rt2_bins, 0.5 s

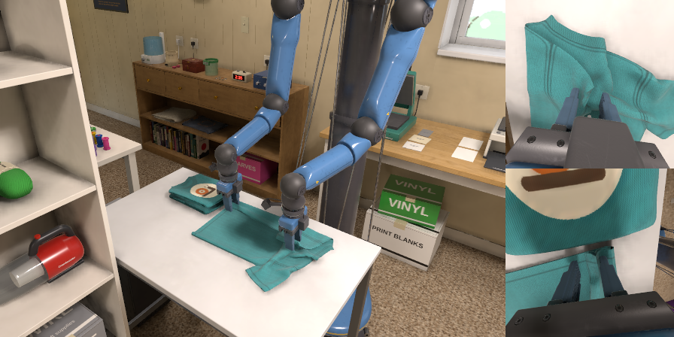R 399 -204 22, -15 -1 -99, -99 -6 15, 33. L 459 104 41, -14 -1 -99, 99 6 -14, 36. Base. Camera 1320 591 823, -70 -54 -47, -61 79 2

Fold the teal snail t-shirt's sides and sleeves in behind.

0 134 128 135 129 110 128 136 135 129 133 128 111 128 126 128 128 128
